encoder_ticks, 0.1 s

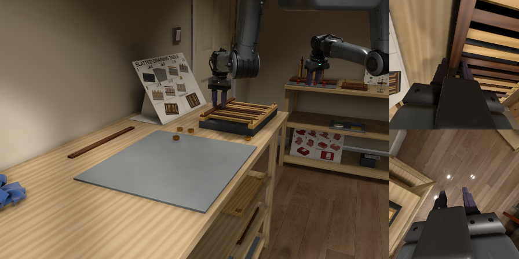R joints -14 8 10 114 -5 -83 3, 408 -378 143, 29 -20 -94, -10 -98 18, 40. L joints 8 -2 -14 82 -8 -91 -30, 462 122 65, 0 -1 -100, -79 -61 1, 34. Torso joints 668. Base. Camera -881 873 469, 86 -40 -32, -42 -91 0
1889,2140,2163,3346,1996,1103,2079,40,2137,2020,1887,2986,1955,1015,1708,34,668,0,0,2048

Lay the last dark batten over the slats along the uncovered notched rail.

1889,2140,2163,3346,1996,1103,2079,40,2136,2019,1889,2991,1954,1013,1707,34,669,0,0,2048
